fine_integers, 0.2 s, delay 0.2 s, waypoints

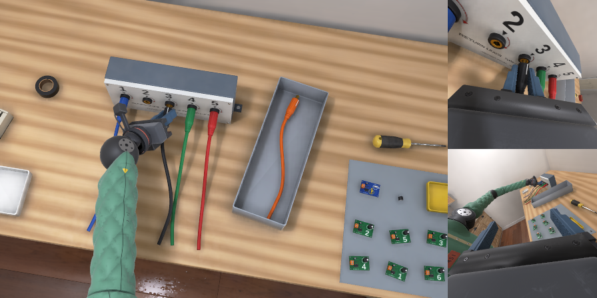R 548 -93 338, -4 99 -11, 95 0 -30, 110. L 734 902 80, 80 -29 -53, 5 -84 54, 21. Camera 252 672 1280, 33 5 -94, 22 -98 2
54845,-9280,33802,-14070,-10705,-9063,11000,73389,90245,7994,23562,4084,11510,2095

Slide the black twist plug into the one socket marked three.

54831,-9289,33795,-14053,-10708,-9074,11000,74207,90229,7994,23549,4076,11492,990
